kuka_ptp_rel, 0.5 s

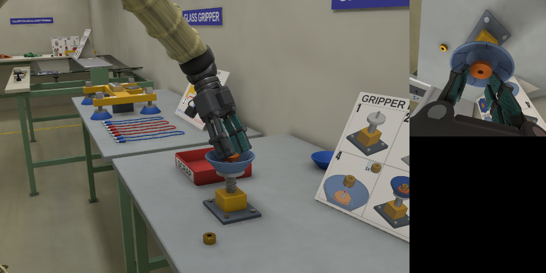R joints 133 16 41 103 -79 -69 -56, 787 -117 164, 29 -41 -87, 82 57 1, 43. Torso joints 591. Camera 585 -1044 458, 14 95 -27, 99 -15 -3

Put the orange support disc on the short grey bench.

PTP_REL {A1 1.45, A2 1.25, A3 -1.22, A4 -6.26, A5 5.61, A6 -5.79, A7 0.30}
GRIP(36.8)
